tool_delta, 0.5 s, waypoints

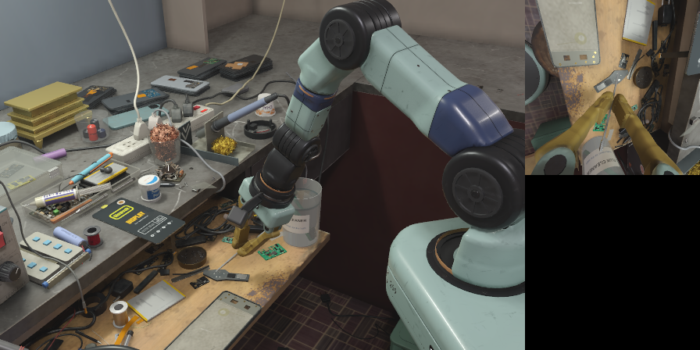R -47 548 728, -38 91 14, -57 -35 74, 1. Camera 616, -1 49 87, 100 3 0

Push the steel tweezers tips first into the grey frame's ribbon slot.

R515491489502479438499
